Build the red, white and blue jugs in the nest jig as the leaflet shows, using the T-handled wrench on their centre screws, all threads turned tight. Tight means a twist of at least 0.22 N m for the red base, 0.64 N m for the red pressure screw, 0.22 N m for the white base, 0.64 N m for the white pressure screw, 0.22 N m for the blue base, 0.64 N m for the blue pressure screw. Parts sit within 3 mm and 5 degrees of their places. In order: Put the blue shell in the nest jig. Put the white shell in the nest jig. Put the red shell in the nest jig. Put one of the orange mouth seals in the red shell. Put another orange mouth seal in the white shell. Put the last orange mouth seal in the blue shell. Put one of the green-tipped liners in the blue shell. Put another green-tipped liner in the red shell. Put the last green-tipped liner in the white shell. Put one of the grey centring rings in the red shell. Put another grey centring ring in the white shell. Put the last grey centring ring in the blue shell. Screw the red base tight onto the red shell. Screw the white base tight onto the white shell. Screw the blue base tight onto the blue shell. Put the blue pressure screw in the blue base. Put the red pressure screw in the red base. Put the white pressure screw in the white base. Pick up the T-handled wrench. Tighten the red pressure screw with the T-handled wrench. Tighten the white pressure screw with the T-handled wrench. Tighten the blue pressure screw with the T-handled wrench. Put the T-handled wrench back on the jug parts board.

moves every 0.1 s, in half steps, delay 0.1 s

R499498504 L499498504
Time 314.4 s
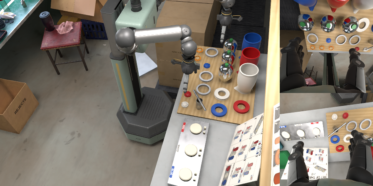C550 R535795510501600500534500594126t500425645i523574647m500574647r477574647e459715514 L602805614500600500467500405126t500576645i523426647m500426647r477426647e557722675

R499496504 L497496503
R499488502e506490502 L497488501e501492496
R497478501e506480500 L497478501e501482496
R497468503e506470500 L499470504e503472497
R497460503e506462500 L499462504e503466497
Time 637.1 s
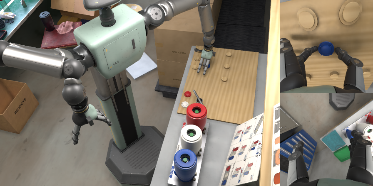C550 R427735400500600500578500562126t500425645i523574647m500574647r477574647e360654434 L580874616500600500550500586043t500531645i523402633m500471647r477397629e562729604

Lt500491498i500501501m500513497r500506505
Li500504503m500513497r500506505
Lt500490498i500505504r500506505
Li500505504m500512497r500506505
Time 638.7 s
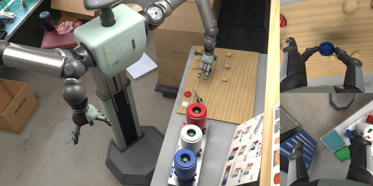C550 R427735400500600500578500562126t500425645i523574647m500574647r477574647e360654434 L574850578501600500552499586040t500530645i523412641m500472646r477416643e555713613

L480440391499502502500
L480440391500502500500
L480438393500502500500
L480440393
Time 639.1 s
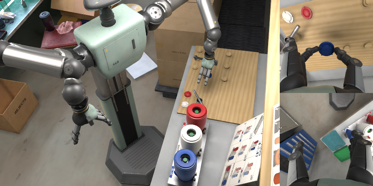C550 R427735400500600500578500562126t500425645i523574647m500574647r477574647e360654434 L570837554500600500553500585040t500530645i523412641m500472646r477416643e559716609

L478442392500502500500
L476442392500504500500
L474442391
L471444392502502501500e551528405
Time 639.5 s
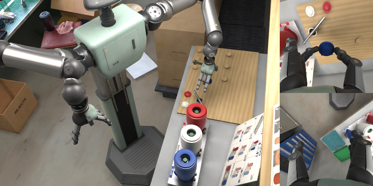C550 R427735400500600500578500562126t500425645i523574647m500574647r477574647e360654434 L566824531500600500555500584040t500530645i523412641m500472646r477416643e568724595

L468444391500502500500e549516394
L464448390500502500500e544504382
L456456389e540482368
L453466391500504500500e532458361
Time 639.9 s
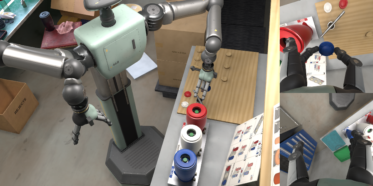C550 R427735400500600500578500562126t500425645i523574647m500574647r477574647e360654434 L558813506500600500556500583040t500530645i523412641m500472646r477416643e577724570

Re503500499 L452472388500504500500e519446355
L447484389e503438352
L448494387500502500500e489436352
L452500388500504500500e473460359
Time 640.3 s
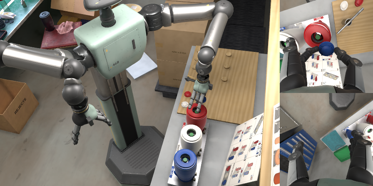C550 R427735400500600500578500562126t500425645i523574647m500574647r477574647e360654434 L548808482500600500557500582040t500530645i523412641m500472646r477416643e578711539

L453504384e463472366
L454508387499502502500e455488377
L455508383497502501500e448498385
L457514385498502499500
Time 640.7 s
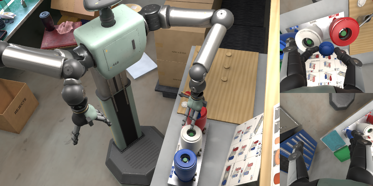C550 R427735400500600500578500562126t500425645i523574647m500574647r477574647e359655435 L537810456500600501559499581040t500530645i523412641m500472646r477416643e568708511

L459514384498502499500
L461516385498502499500
L461518387
L464518394498502499500e416520414
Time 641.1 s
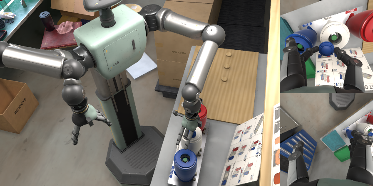C550 R426735400500600500578500562126t500425645i523574647m500574647r477574647e359655435 L528813430500600501560499580040t500530645i523412641m500472646r477416643e552712490

L468516408
L478516426
L483518446498502499500
L491512468
